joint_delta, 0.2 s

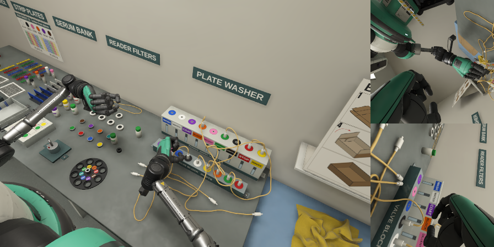R joints 42 41 -73 115 -16 -58 7, 513 -76 117, 78 -40 -48, 47 88 3, 6, tips 18 32 106, 18 62 108, 6 44 74, -10 41 66, -21 39 59. L joints 20 33 -5 91 129 -88 -167, 463 148 278, 54 -84 10, 84 54 0, 6, tips 17 -32 106, 18 -62 108, 6 -44 74, -10 -40 66, -21 -39 59. Torso joints 352. Base. Camera 77 -306 754, 63 32 -70, 51 -86 7

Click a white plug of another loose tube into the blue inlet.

R501376546443578305561500t500500500i500500500m500500500r500500500l501500499 L499500500500500500499499t500500500i500500500m499500500r500500500l500500500 B500500500
